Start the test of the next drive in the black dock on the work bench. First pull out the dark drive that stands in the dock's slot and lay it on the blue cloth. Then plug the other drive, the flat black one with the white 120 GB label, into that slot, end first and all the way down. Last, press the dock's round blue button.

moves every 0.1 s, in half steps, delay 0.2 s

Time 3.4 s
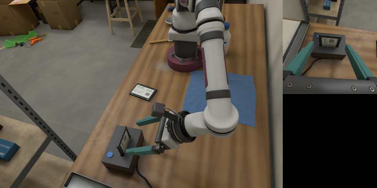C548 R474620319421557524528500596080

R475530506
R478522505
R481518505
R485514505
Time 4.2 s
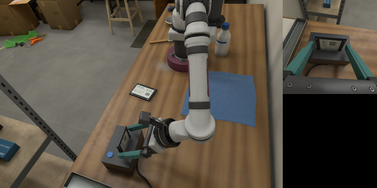C548 R466629321422558523528500596080

R500500500500500500460
R500500500500500500460
R500500500500500500460
R500500500500500500490
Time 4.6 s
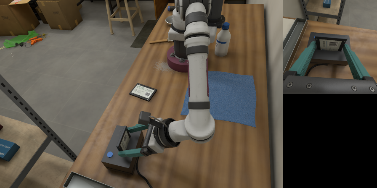C548 R466629321422558523528500596069

R500500500500500500490
R500500500500500500490
hold
hold
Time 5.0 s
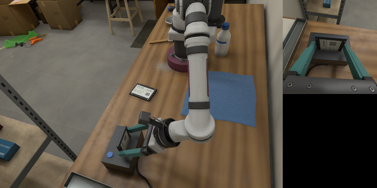C548 R466629321422558523528500596069

hold
hold
R500482500
R500464500
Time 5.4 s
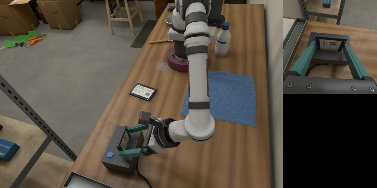C548 R466629321422558523528500596069

R500450500
R503446499500500500500
R510444499497498498500
R523448497490494494500
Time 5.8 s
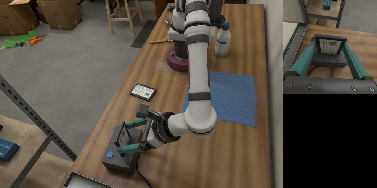C548 R466621321422558523528500596069

R542464500482490487500
R558486505478488482500
R564502514478486479500
R566510519477486476500
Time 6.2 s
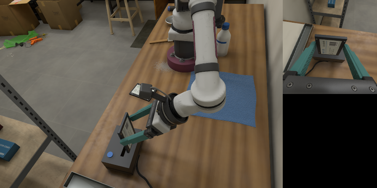C548 R473612321425565512523508597069

R567518525476488474500
R568524527477488472500
R566528531477488472500
R563530531480488471500
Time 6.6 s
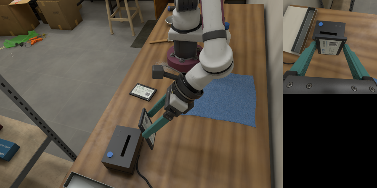C548 R487615325436577492515522596069

R563532531481490470500
R564532530482490468500
R564532530485490467500
R562530529488490467500
